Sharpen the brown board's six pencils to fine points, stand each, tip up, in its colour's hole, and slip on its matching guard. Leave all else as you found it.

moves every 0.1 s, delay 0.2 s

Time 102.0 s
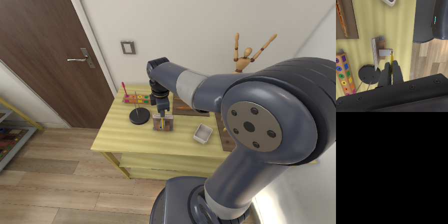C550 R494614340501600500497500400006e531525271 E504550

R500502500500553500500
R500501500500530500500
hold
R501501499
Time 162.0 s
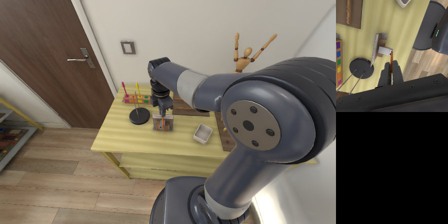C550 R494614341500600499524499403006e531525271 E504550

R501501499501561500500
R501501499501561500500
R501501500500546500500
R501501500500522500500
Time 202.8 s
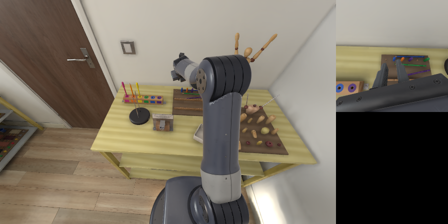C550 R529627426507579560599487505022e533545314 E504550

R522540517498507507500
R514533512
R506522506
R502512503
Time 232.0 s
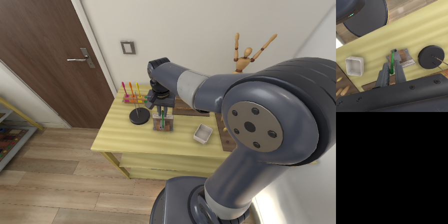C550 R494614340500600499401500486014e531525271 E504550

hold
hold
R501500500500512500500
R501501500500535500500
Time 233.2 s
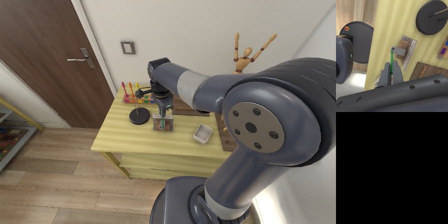C550 R494614340500600500485500599006e531525271 E504550

R501502500500560499500
R502502500500560500500
R502502500500561500500
R501502499500561500500
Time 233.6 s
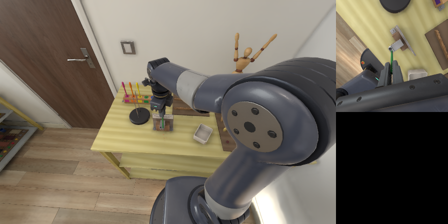C550 R494614340501600500559500581006e531525271 E504550

R501502499500560499500
R501502500500560499500
R502502500500559499500
R502502500500560499500
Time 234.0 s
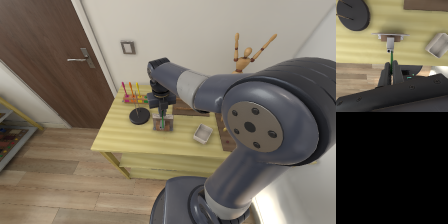C550 R494614340501600499600499504006e531525271 E504550

R502502499500561499500
R502502499500560499500
R502502499500560499500
R502502499500560499500
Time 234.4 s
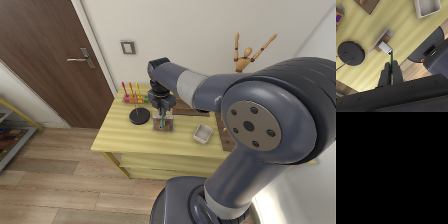C550 R494614340500600499565499424006e531525271 E504550

R501502499500560499500
R501502499499559500500
R501502500499559500500
R501502499500560500500
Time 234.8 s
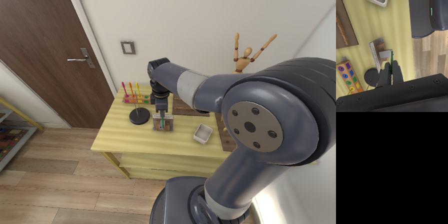C550 R494614340500600499470499405006e531525271 E504550

R501502499500548499500
R501502499500525500500
hold
R501502500500501500500
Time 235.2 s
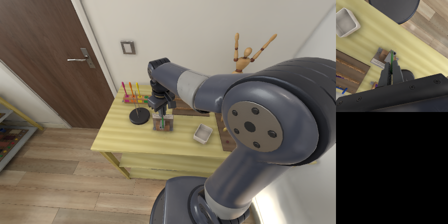C550 R494614340500600500425500434006e531525271 E504550

hold
R501500500
hold
hold
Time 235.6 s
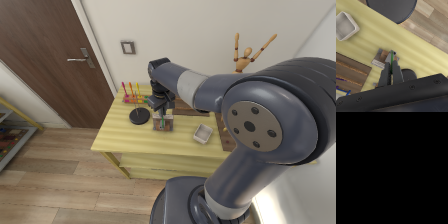C550 R494614340500600499424500435006e531525271 E504550

hold
R501500499500500500510
R501500499500500500508
hold
R500499500
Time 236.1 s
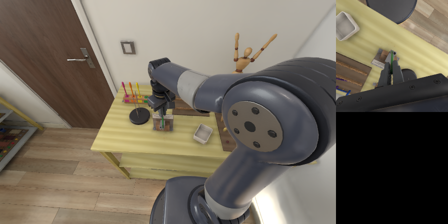C550 R494614340500600499424500435014e531525271 E504550

R500499500500497500500
R501500500500478500500
R501500500500455500500
R501500499500443500500
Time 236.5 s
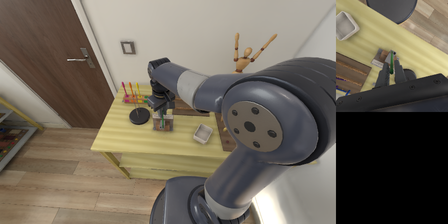C550 R494614340500600499434500425014e531525271 E504550

R501499499500441500500
R501499500500440500500
R501499500500441500500
R501500500500440500500
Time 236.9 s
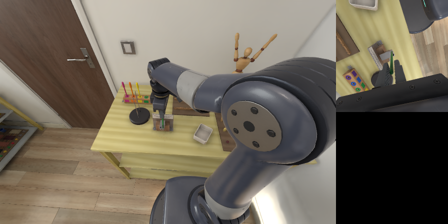C550 R494614340501600499504499400014e531525271 E504550

R501500499500440500500
R501500499499440500500
R501499500499440500500
R501499500500440501500
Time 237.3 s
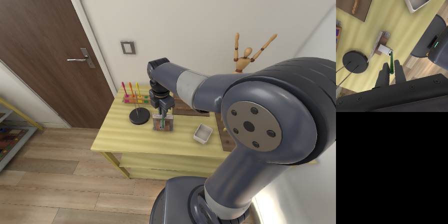C550 R494614340502600500580498441014e531525271 E504550

R501499500500439501500
R501500500500440500500
R500500500500441500500
R500499499500440500500
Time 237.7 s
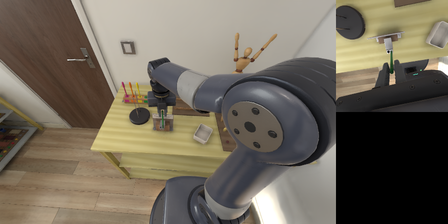C550 R495614340501600499596499527014e531525271 E504550

R501499499500441500500
R501500499500440500500
R501500500500440500500
R501499500500440500500
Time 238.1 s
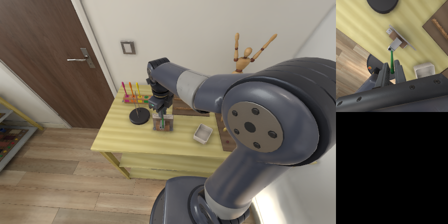C550 R494614340501600500539500592014e531525271 E504550

R501499500500440500500
R501499500500440500500
R501500499500441500500
R501500499500440500500
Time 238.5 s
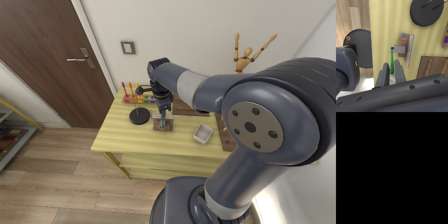C550 R494614340501600500452501588014e531525271 E504550

R500499500500440500500
R501499500500441500500
R501500499500442501486
R501500499500462501500
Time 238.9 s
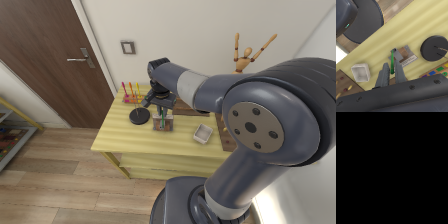C550 R494614340501600500400501507014e531525271 E504550

R501499500500486500500
hold
R501500500500503500500
R501501500500523500500
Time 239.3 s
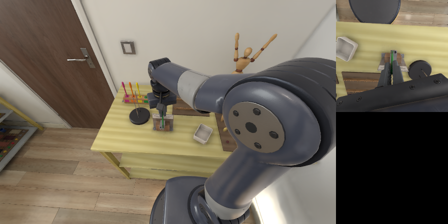C550 R494614340500600499404500473006e531525271 E504550

R501501500500546500500
R501501500500556499500
R501501499500559499500
R501501499500560499500
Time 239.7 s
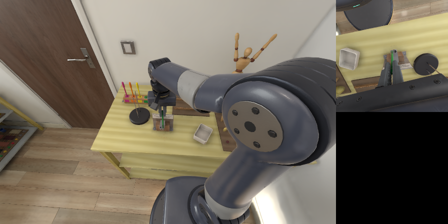C550 R494614340500600499402500518006e531525271 E504550

R501501500500560499500
R501501500500561499500
R501501499500560500500
R502501499500560500500
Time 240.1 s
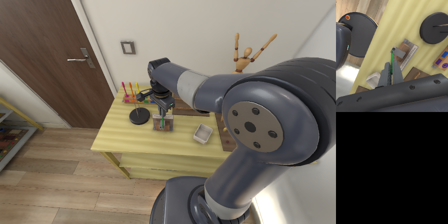C550 R494614341501600500463501593006e531525271 E504550

R501501500500561500500
R501501500500561499500
R501501500500560499500
R501501499500559500500
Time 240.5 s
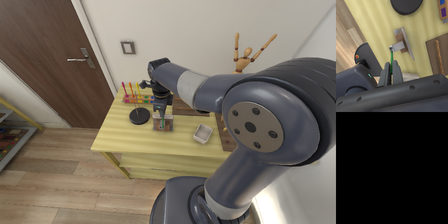C550 R494614340501600500540500592006e531525271 E504550

R502501500500561500500
R501501500500560500500
R501501500500559499500
R501501500500559499500
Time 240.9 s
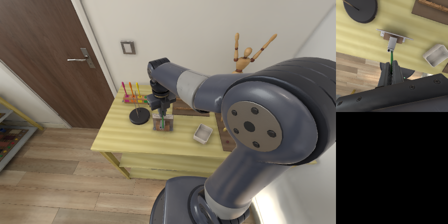C550 R494614340500600499599500514006e531525271 E504550

R502501500500561499500
R502501499500561499500
R502501499500560499500
R501501499500560499500
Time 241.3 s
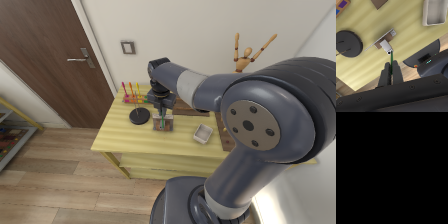C550 R494614340500600499573499432006e531525271 E504550

R501501499500559499500
R501501499500560499500
R502501499500560499500
R502501499499559500500
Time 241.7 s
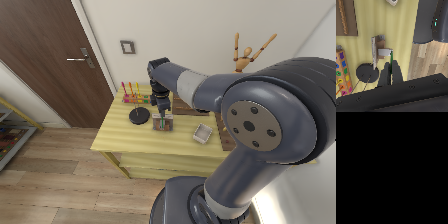C550 R494614340500600500492500400006e531525271 E504550

R501501499500556500500
R501501499500538500500
R501501500500514500500
hold
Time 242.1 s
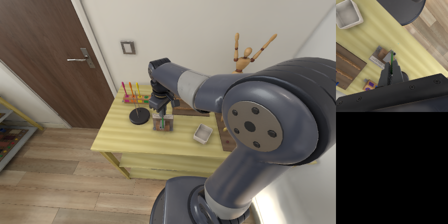C550 R494614340500600500428500431006e531525271 E504550

hold
R501501499500500500510
R501501499500500500508
R500501500500499500500
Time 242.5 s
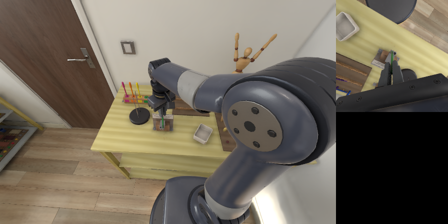C550 R495614340500600499424500435011e531525271 E504550

R500499500500481500500
R501498499500458500500
R501498499500444500500
R501499499500441500500
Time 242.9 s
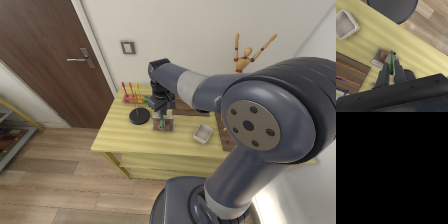C550 R494614340500600499438499421014e531525271 E504550

R501499500500440500500
R501499500500439500500
R501499500500441501500
R501499499500440501500
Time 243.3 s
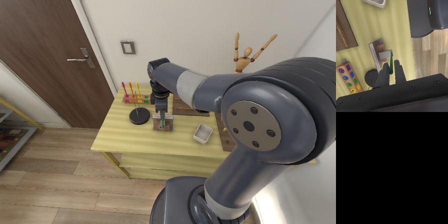C550 R495614340501600499522499402014e531525271 E504550

R501500499500440500500
R500500500500440500500
R500500500500440500500
R501499500500440500500
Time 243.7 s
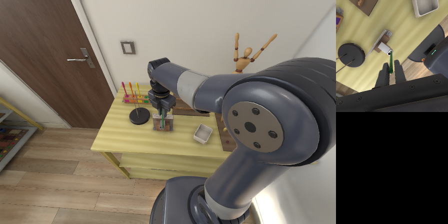C550 R494614340501600499590498456014e531525271 E504550

R501499499500440500500
R501499500500440500500
R501500500500441500500
R501500500500440500500
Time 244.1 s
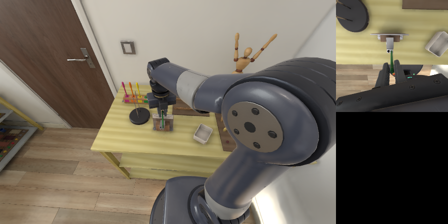C550 R494614340501600500585499553014e531525271 E504550

R501499499500440500500
R501499499500440500500
R501500499499440500500
R501500500500440500500
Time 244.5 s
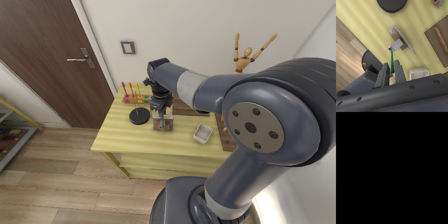C550 R494614340501600500523500597014e531525271 E504550

R501499500500439500500
R501499500500439500500
R500500500500441500500
R500500500500440501500
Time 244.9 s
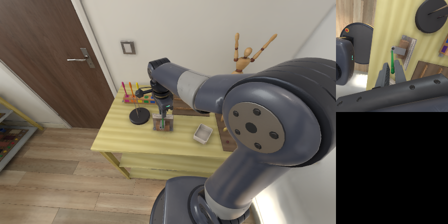C550 R495614340501600500438501578014e531525271 E504550

R501499499500441500500
R501499499500441500486
R501499499500458500500
R501500500500482500500
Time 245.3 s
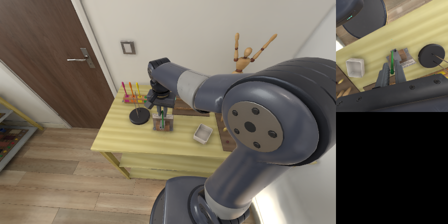C550 R494614340501600499401501488014e531525271 E504550

hold
R501500500500501500500
R501500500500519500500
R501501500500542500500
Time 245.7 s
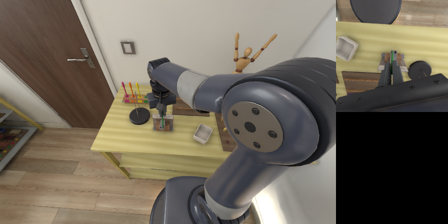C550 R494614340501600499404500473006e531525271 E504550

R501501500500556500500
R501502500501559499500
R501502500501560499500
R501502499500560499500
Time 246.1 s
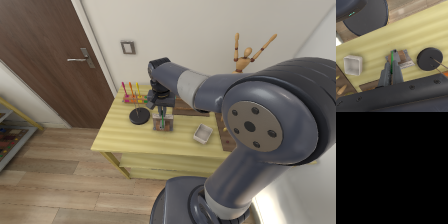C550 R494614340500600500411500546006e531525271 E504550

R502502499500561500500
R502502499500560500500
R501502499499559500500
R501502499499560500500
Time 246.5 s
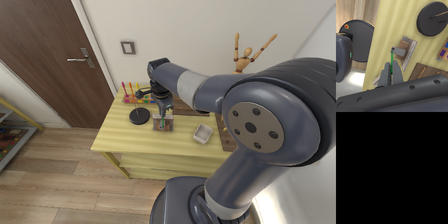C550 R494614340500600500469500595006e531525271 E504550

R501502499500559499500
R501502499500559499500
R501502500500560500500
R502502500500560500500
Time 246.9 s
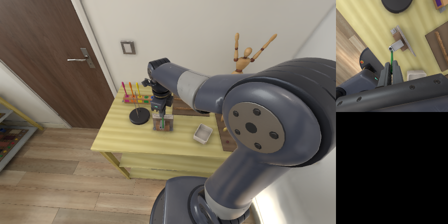C550 R494614340501600500556499583006e531525271 E504550

R501502500500560500500
R501502499500560499500
R501502499500560499500
R502502500500559500500
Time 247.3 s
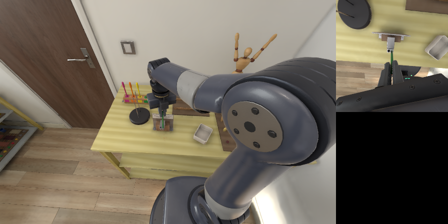C550 R494614340501600499600499508006e531525271 E504550

R502502500500560500500
R502502499500560499500
R501502499500560499500
R501502499499560499500
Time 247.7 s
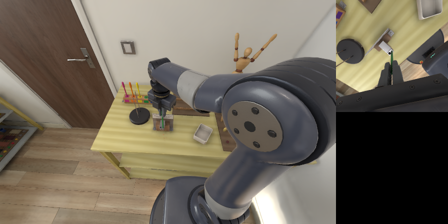C550 R494614340500600500560499420006e531525271 E504550

R501502499499559499500
R502502499499560499500
R502502499500560500500
R501502499500560500500
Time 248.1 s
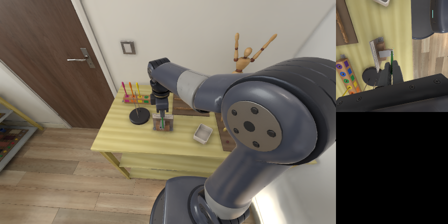C550 R494614340501600499486499401006e531525271 E504550

R501502499500542500500
R501502499499517500500
R501502499500504500500
hold
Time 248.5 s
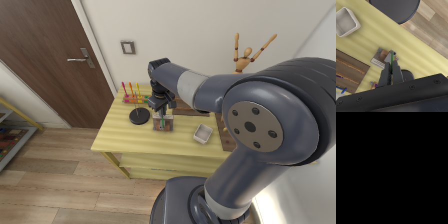C550 R494614340500600500425500434006e531525271 E504550

hold
R501500500500500500500
hold
hold
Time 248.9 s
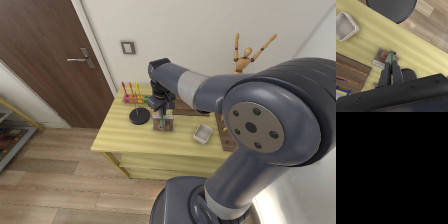C550 R494614340500600500424500435006e531525271 E504550

hold
hold
R501500500500500500510
R501500500500500500508
hold
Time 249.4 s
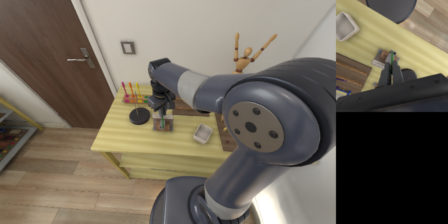C550 R495614340500600499424500435008e531525271 E504550

R500499499
R500499499500486500500
R501499499500462500500
R501500499500446500500
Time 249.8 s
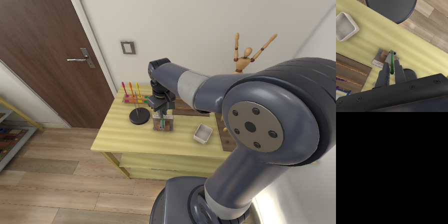C550 R494614340500600499429500429014e531525271 E504550

R501500500500441500500
R501499500500440500500
R501499500500440500500
R501499499500439500500
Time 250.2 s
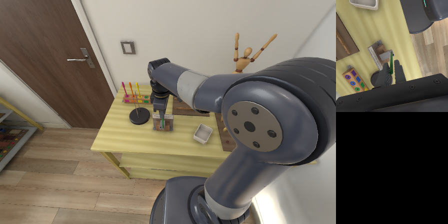C550 R494614340501600499505499400014e531525271 E504550

R500500499500439500500
R501500500500439500500
R501500500500441500500
R501499500500441500500
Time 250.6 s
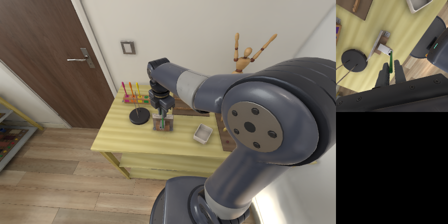C550 R494614340501600499583499444014e531525271 E504550

R501499500499440500500
R501499500499440500500
R501500500500440500500
R501499499500441501500
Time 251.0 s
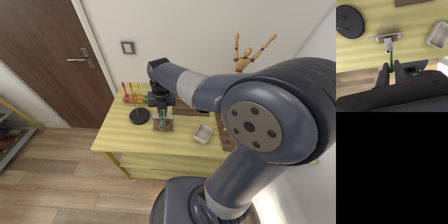C550 R494614340502600499592499540014e531525271 E504550

R500499499500441501500
R501500500500440500500
R501500500500441500500
R501499499500441500500
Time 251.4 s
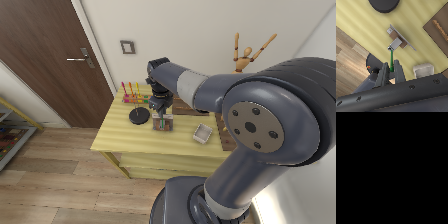C550 R494614340501600500537500593014e531525271 E504550

R501499499500440500500
R500500499500441500500
R500500500500440500500
R501499500500439500500
